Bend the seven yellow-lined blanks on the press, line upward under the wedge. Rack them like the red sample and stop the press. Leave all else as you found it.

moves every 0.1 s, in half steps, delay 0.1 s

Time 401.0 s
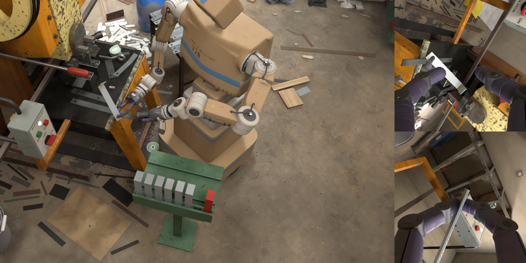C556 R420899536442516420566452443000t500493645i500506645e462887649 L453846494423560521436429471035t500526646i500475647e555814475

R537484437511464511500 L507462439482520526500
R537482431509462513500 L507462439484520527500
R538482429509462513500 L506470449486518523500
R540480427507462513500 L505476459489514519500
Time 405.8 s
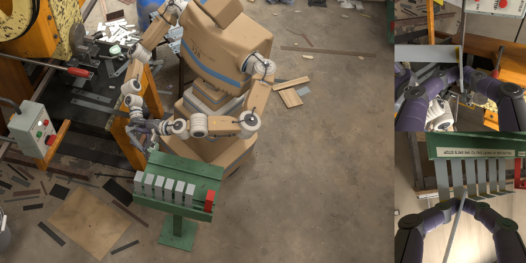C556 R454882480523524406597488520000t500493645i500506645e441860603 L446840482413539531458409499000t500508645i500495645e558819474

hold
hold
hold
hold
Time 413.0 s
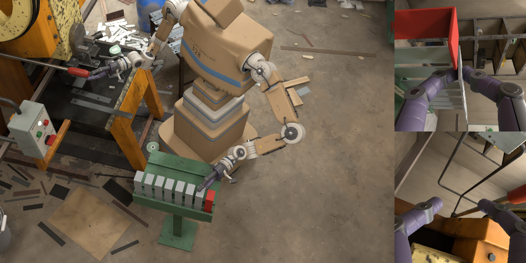C556 R389860565416495446528411464042t500470646i500529646e461886653 L517873426431506428495400496000t500507645i500495646e612842481

hold
hold
hold
Rt500504500i500496500 L498502500t500480489i500528482
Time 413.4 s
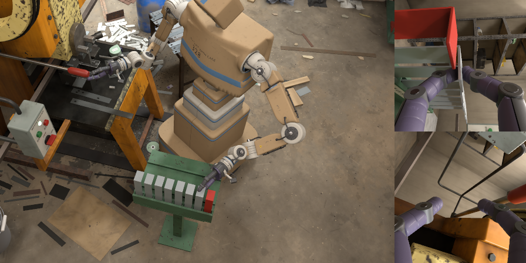C556 R389860565416495446528411464042t500470646i500529646e461886653 L518873426431506428495400496000t500507645i500495646e612842481

L498504500t500494497i500509496
Rt500504500i500496500 Lt500501500i500499500
Rt500504500i500496500 Lt500504500i500497500
Rt500504500i500496500 L500500506t500505500i500495500
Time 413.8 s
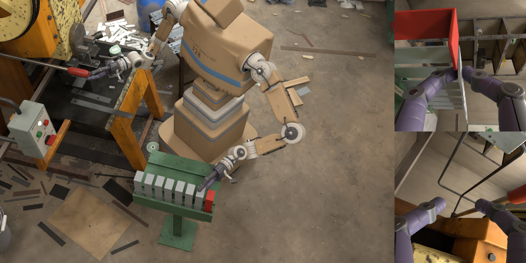C556 R389860565416495446528411464034t500475646i500525646e461886653 L518873426431506428495400496000t500509645i500493646e612842481

Rt500504500i500496500 L507500513t500519500i500481499
Rt500504500i500496500 L520498524t500515501i500479500
Rt500504500i500496500 L533492537i500486500
Rt500504500i500496500 L544484551i500495500
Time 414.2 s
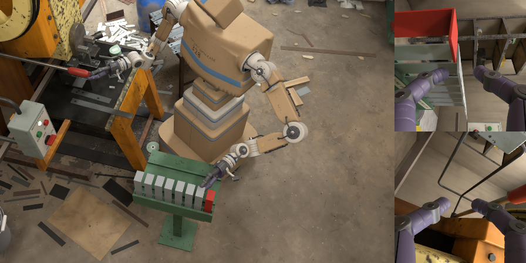C556 R389860565416495446528411464024t500480646i500521646e461886653 L521872430431506428495400496033t500525646i500475646e614841482

Rt500504500i500496500 L551478560
Rt500504500i500496500 L549476556i500501500
Rt500504500i500496500 L540478547
Rt500504500i500496500 L527482532
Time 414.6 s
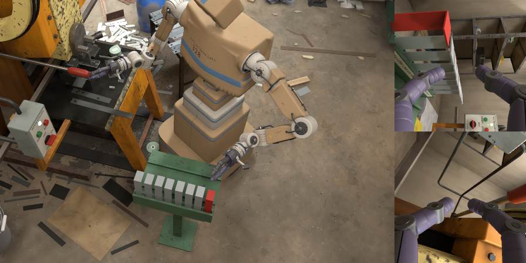C556 R389860565416495446528411464015t500485646i500516646e461886653 L532867442431507428495400496036t500526646i500474646e622836485

Rt500504500i500496500 L516488521
Ri500496500 L505494510
Rt500502499i500496499
Rt500510496i500485494
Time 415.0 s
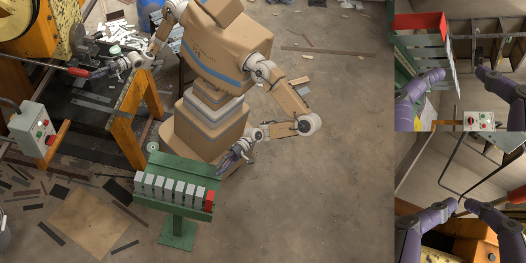C556 R389860565416495446528411464006t500489646i500512646e461886653 L536865445431506428495400496036t500526646i500474646e625833486

Rt500502499i500496498 L496502502
Rt500507497i500489495
Rt500497501i500502501
Rt500499501i500500501
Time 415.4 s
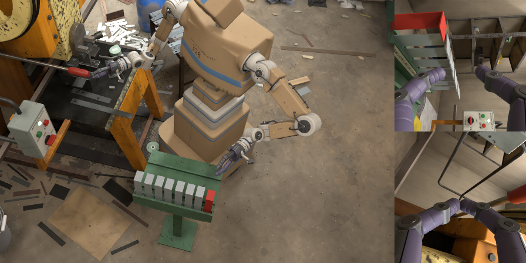C556 R389860565416495446528411464000t500493644i500506644e461886653 L536865445431506428495400496036t500526646i500474646e625833486

hold
Rt500504499i500495498
Rt500498501i500503501
hold
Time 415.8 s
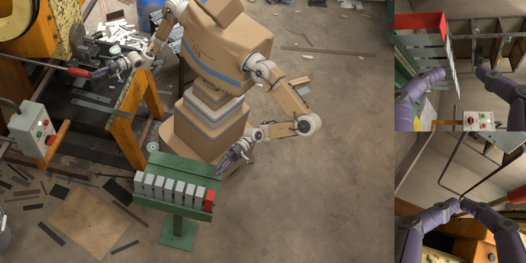C556 R389860565416495446528411464000t500492645i500506645e461886653 L536865445431506428495400496036t500526646i500474646e625833486

hold
Ri500502501
hold
hold
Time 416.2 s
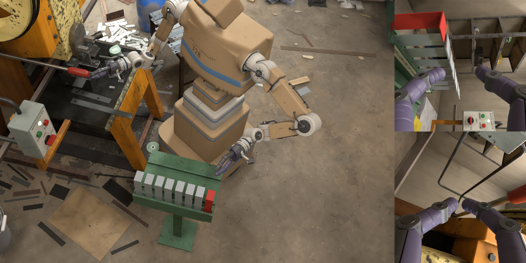C556 R389860565416495446528411464004t500490646i500510646e461886653 L536865445431506428495400496036t500526646i500474646e625833486

B500501502
B499505512
R496504500 B497510527
B495516542
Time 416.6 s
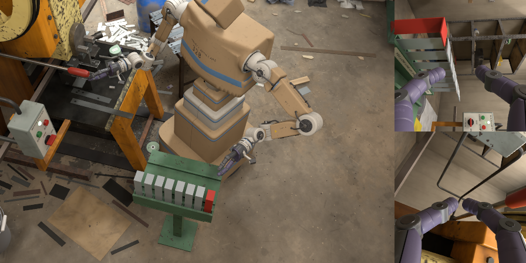C556 R391860561417495444529411465004t500490646i500510646e461886652 L540865445433506426495400496036t500526646i500474646e627833487

B494521555
B493525564
B492527570
B492527573
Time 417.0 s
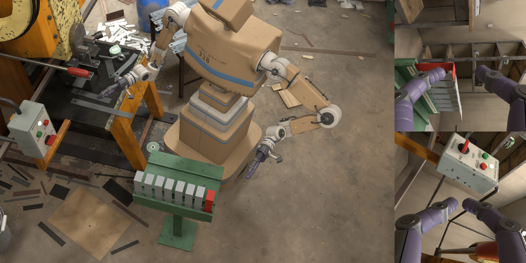C556 R407861532428496431534411470004t500489646i500510646e462886635 L574865442446506416495400496036t500526646i500474646e651833497

B493526569
B493525565
B494521553
B495517542
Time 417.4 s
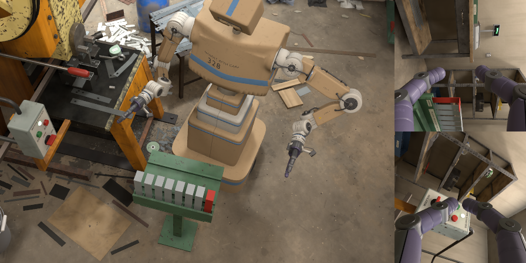C556 R433861501443495418540411477004t500489646i500510646e468887612 L615866446464506407496400495036t500526646i500474646e681832517

B497511526
hold
hold
R498498502 L498496502 B500500500
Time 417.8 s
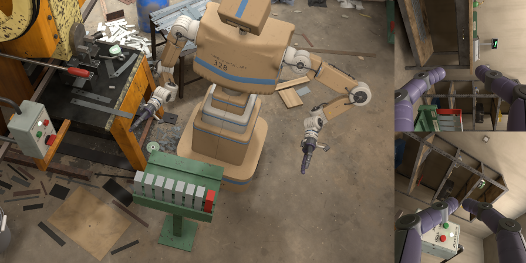C556 R443861493448495415541411480004t500489646i500510646e472887603 L628866450470506405497400494036t500526646i500474646e692832527

hold
hold
hold
hold
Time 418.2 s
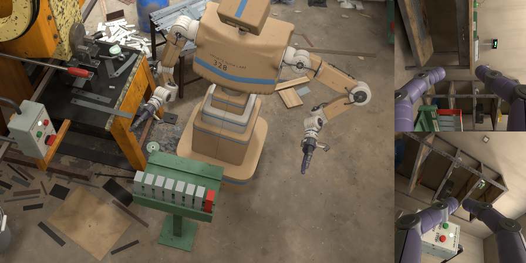C556 R444861493448495415541411480004t500489646i500510646e473887603 L629866450470506405497400494036t500526646i500474646e692831527

R482492499502504500500
R463484495506508500500
R435474489510516499500
R409466485514522501500
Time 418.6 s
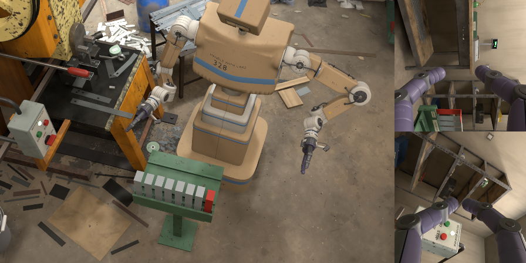C556 R438859492445498417540412476004t500489646i500510646e472886601 L628866450470506405497400494036t500526646i500474646e692831527

R396462484516524501500
R394462484516524501500
R392460483516526499500
R394460482516526499500
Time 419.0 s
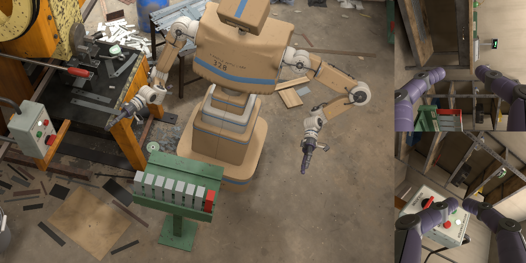C556 R416852488431506428535416459004t500489646i500510646e466882587 L628866450470506405497400494036t500526646i500474646e692831527

R394460482516524501500
R394460484516524501500
R394460484516524499500
R392460483516526499500
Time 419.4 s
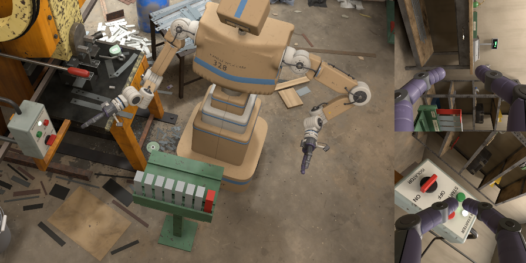C556 R394844484419514442526421444004t500489646i500510646e460871572 L628866450470506405497400494036t500526646i500474646e692831527

R399466486514522501500
R411472491512516501500
R426480498508510499500
R440488503504506500500
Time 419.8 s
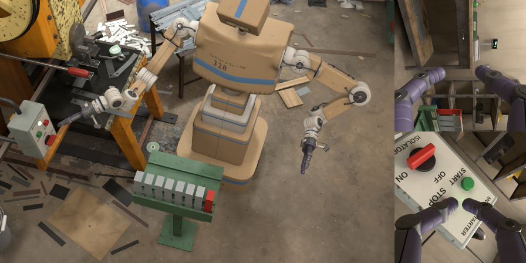C556 R375839481412518455518427434004t500489646i500510646e454855559 L628866449470506405497400494036t500526646i500474646e692831527

R452494506
R460494507
R472496506
R481496508
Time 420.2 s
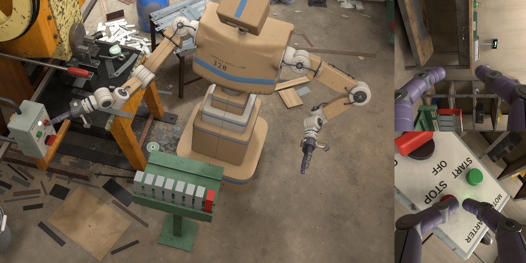C556 R364838482411520458516428432003t500490645i500510646e451849557 L628866450470506405497400494036t500526646i500474646e692831527

hold
R489498507t500496502
Rt500495503
Rt500494503
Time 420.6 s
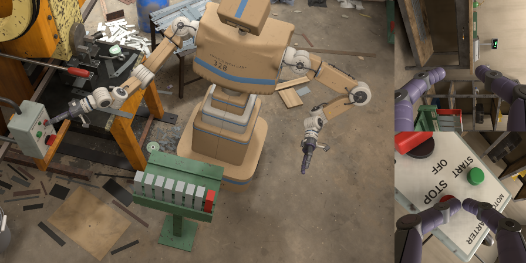C556 R363838482412520458516428432000t500493644i500510646e451848557 L629866450470506405497400494036t500526646i500474646e692831527

hold
R493496507t500483503i500509500
R500496506t500472503i500516500
R510498505t500469502
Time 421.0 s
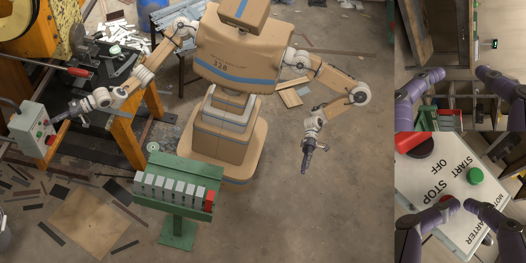C556 R363837481412520457517428433007t500490644i500514646e451848557 L629866449470506405497400494036t500526646i500474646e692831527

R527500506t500471502
R543500505t500477501
R560494499t500497500
R574488500t500511500
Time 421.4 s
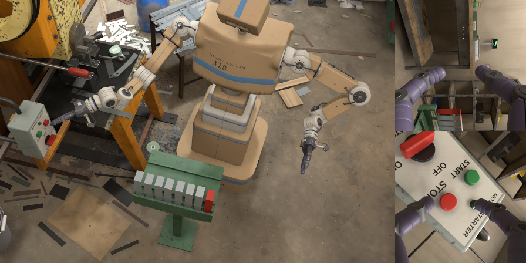C556 R370837482411520458516428432051t500459646i500526646e452851558 L628865450470506405497400494036t500526646i500474646e692831527

R575484504t500514500
R571482506
R567478509
R561478511t500502500
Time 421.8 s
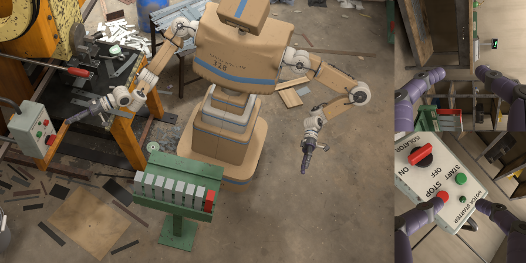C556 R383835482411519458517428433038t500472646i500526646e455854557 L628866450470506405497400494036t500526646i500474646e692831527

R551480512
R541482509e505486488
R529488506
R515492507
